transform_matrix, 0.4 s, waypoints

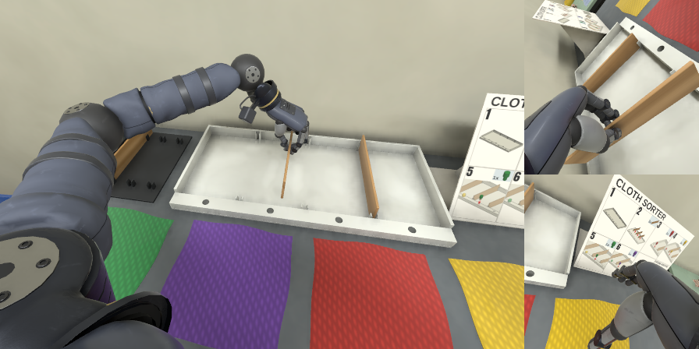R 527 -246 189, 0 0 -100, 100 0 0, 96, tips 15 -12 123, 21 106 124, 4 106 125, -13 107 122, -28 104 102. L 586 248 101, 12 5 -99, -38 92 0, 0, tips 16 -40 124, 25 -54 125, 7 -54 125, -10 -43 55, -22 -42 51. Base. Head 32 46. Camera 119 43 519, 59 37 -72, 53 -85 0
right matrix: 0.000 1.000 -0.001 0.527 1.000 0.000 -0.001 -0.246 -0.001 -0.001 -1.000 0.189; gripper: 0.096; thumb: 0.015 -0.012 0.123; index: 0.021 0.106 0.124; middle: 0.004 0.106 0.125; ring: -0.013 0.107 0.122; little: -0.028 0.104 0.102
left matrix: -0.917 -0.381 0.122 0.586 -0.377 0.925 0.054 0.248 -0.133 0.003 -0.991 0.101; gripper: 0.000; thumb: 0.016 -0.040 0.124; index: 0.025 -0.054 0.125; middle: 0.007 -0.054 0.125; ring: -0.010 -0.043 0.055; little: -0.022 -0.042 0.051
base: 0.000 0.000 0.000
head: 0.557 0.802

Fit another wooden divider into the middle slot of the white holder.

right matrix: 0.000 1.000 -0.001 0.527 1.000 0.000 0.000 -0.246 0.000 -0.001 -1.000 0.189
left matrix: -0.916 -0.381 0.126 0.608 -0.377 0.925 0.053 0.201 -0.137 0.001 -0.991 0.097; thumb: 0.023 -0.080 0.100; index: 0.019 -0.033 0.115; middle: 0.004 -0.033 0.112; little: -0.021 -0.042 0.051
head: 0.555 0.802
